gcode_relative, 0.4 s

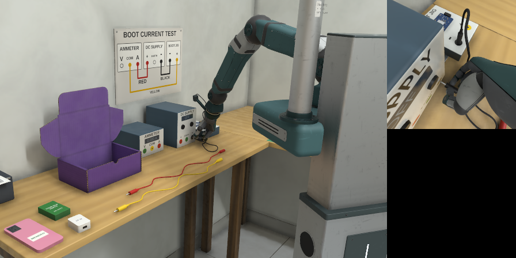R 696 169 17, 3 60 -80, 55 -67 -49, 1, tips 17 35 106, 19 56 108, 7 44 67. Base. Camera -821 677 544, 91 -30 -28, -30 -95 3

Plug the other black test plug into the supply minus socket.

G91 G1 X-0.7 Y0.7 Z-2.6 A0.0 B0.5 C0.5 S0.4
